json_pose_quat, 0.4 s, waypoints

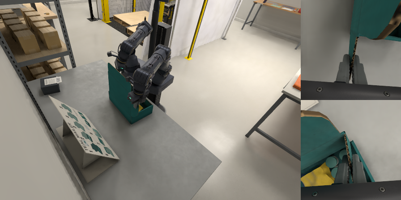R 462 60 218, 31 -23 -92, -59 -81 0, 5. L 571 352 218, -3 -14 -99, -98 17 0, 4. Base. Camera 1066 756 885, -61 -39 -69, -61 78 10
{"right": {"position": [0.462, 0.060, 0.218], "rotation": [0.061, 0.932, -0.305, 0.185], "gripper": 0.005}, "left": {"position": [0.571, 0.352, 0.218], "rotation": [0.053, 0.641, -0.764, 0.044], "gripper": 0.004}, "base": [0.000, 0.000, 0.000]}

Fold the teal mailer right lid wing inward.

{"right": {"position": [0.457, 0.053, 0.218], "rotation": [0.044, 0.957, -0.214, 0.189], "gripper": 0.045}, "left": {"rotation": [0.054, 0.641, -0.764, 0.044], "gripper": 0.007}}
